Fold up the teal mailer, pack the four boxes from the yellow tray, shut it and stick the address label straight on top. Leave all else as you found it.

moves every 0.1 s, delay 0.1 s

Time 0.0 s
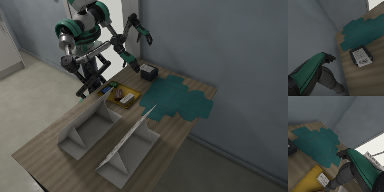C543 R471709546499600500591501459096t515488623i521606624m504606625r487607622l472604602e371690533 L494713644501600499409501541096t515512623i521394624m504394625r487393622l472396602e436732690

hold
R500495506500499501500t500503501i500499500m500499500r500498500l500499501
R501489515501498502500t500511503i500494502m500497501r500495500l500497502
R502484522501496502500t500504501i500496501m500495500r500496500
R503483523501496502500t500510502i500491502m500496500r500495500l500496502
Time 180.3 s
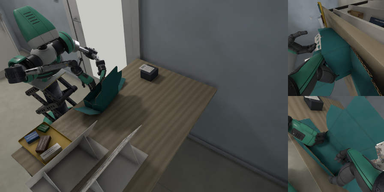C543 R390741530484599502598516490054t515513624i521581625m504581625r487582621l473584609e308674482 L427760559578543455550500587000t517457622i523445625m505445625r488450620l472447609e369757674

R497487477499481495500
R497487477500482495500
R496487477500482495500 Li497520490r501505498
R496488477500481496500
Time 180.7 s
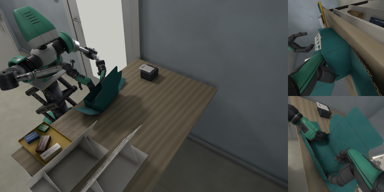C543 R389736522491600498599509512054t515513624i521581625m504581625r487582621l473584609e297680475 L427760559578543455550500587000t517457622i522445625m505445625r488450620l472447609e369757674

R496488477501481496500
R496488476502481496500 Lt503472485i500518492
R496489475502482495500e481513492
R496491473502482495500
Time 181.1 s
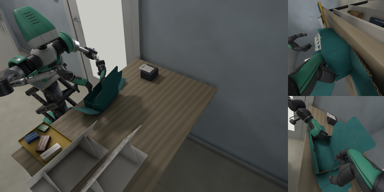C543 R388731512498600499592503538054t515513624i521581625m504581625r487582621l473584609e289686471 L427760559578543455550500587000t516457622i519445625m505445625r488450621l472447609e369757674

R495494471502482495500
R494496469503481495500
R493498467503481495500t500501500i500499500m500499500r500499500l500499500
R492501465504482495500
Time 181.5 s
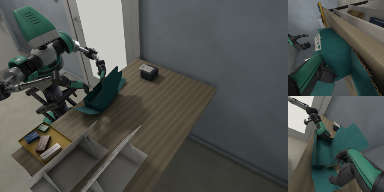C543 R385729500505600503579494561053t515513624i521581625m504581625r487582621l473583609e284692468 L427760559578543455550500587000t516457622i519445625m505445625r488450621l472447609e369757674

R491503464504482495500m499500500l500499500
R491504463505482495500t500501500i500499500m500499500r500499500e499509498
R492505463505482495500m500500501r500499500l500499500e506506499
R492505462505482496500t500505500i500497500m500499500r500499500e512506500
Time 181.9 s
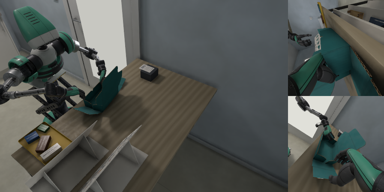C543 R382730485511599512561484578051t515514624i521580625m504580625r487580621l473582609e282697467 L427760559578543455550500587000t516457622i519445625m505445625r488450621l472447609e369757674

R493508463506482496500t500502500i500498500m500498500r500499500e516506501
R495515464508483496500t500505500i500497500r500499500l500499500e522510502
R497527466510486496500t500499500i500501500e526517503
R500540473511491495500i500501500e523529503
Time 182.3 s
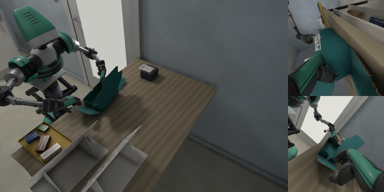C543 R379736471513596526540471587045t515518624i521577625m504579625r487579621l473581609e291701468 L427760559579542455550500587000t516457622i519445625m505445625r488450621l472447609e369757674

R503546482511496495500i500501500e521535503
R502535491508499497500
hold
Lt502473486i501517492r501506497
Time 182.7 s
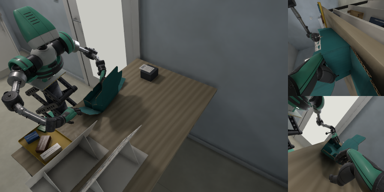C543 R380749467517591538535458584048t515516624i521578625m504578625r487579621l473581609e296711469 L427760559578543455550500587000t516457622i519445625m505445625r488450621l472447609e369757674

hold
Li500518491
Lt503473485i498520490
R502506502 Li496521489
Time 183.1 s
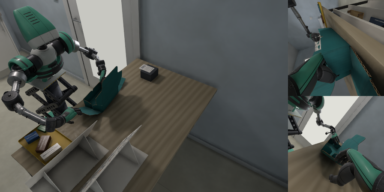C543 R380749467517591537535459584048t515516624i521578625m504578625r487579621l473581609e296711469 L427760559579542455550500587000t517457622i522445625m505445625r488451621l472447609e369757674

R504515506501500500500 Li497520490r501505497
R506523509e504516502 Li500518492
R507525509502500500500e505520504 Li498519491
R506522509e504517503 Li497520490r500504498
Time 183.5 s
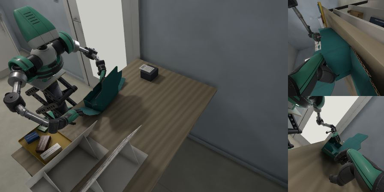C543 R382757470517591539535458584048t515516624i521578625m504578625r487579621l473581609e298716470 L428760559579542455550500587000t517457622i523445625m505445625r489450620l472447609e369757674

R506516509
R505506510500500501500
R505495509 Lr501505497
R505487509
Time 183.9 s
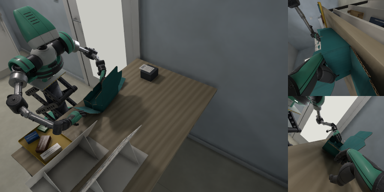C543 R384760473516590540535457583048t515516624i521578625m504578625r487579621l473581609e298719470 L428760559578543455550500587000t517457622i523445625m505445625r488450620l472447609e369757674

R505485510499500500500
R504486511
R505488512498500501500
R506489513
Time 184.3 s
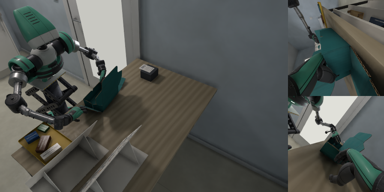C543 R386755478516591538536459584048t515516624i521578625m504578625r487579621l473581609e298717470 L427760559578543455550500587000t517457622i523445625m505445625r488450620l472447609e369757674

R506489514498500500500
R506489513498500500500 Lr500504498
R506489513498500501500
R507490514
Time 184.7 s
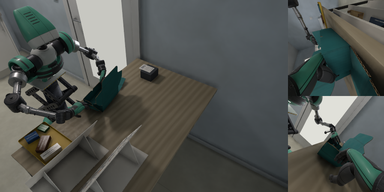C543 R389750483515592535536462585048t515516624i521578625m504578625r487579621l473581609e298715469 L427760559578543455550500587000t517457622i523445625m505445625r488450620l472447609e369757674

R507491515499500501500
R505494512499500500500
R503497506
hold
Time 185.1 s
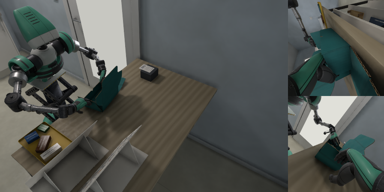C543 R391748487514593534536463586048t515516624i521578625m504578625r487579621l473581609e299714470 L428760559578543455550500587000t517457622i523445625m505445625r488450620l472447609e369757674

R500500500
hold
hold
R504498507499500501500e502496501 L501504500501500501500
R507496514498500501500e504494501 L501506500501500502500
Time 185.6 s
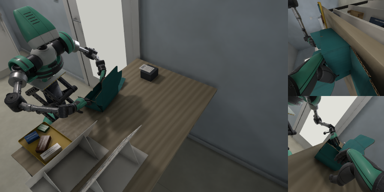C543 R391748488514593534536463586048t515516624i521578625m504578625r487579621l473581609e299714470 L427760559578543455550500587000t517457622i523445625m505445625r488451620l472447609e369757674

R509495519e505494501 L501508501501500503500
R509497519498500501500 L501509501502500503500
R509499519498500501500 L502509500502500503500
R510499519498500501500
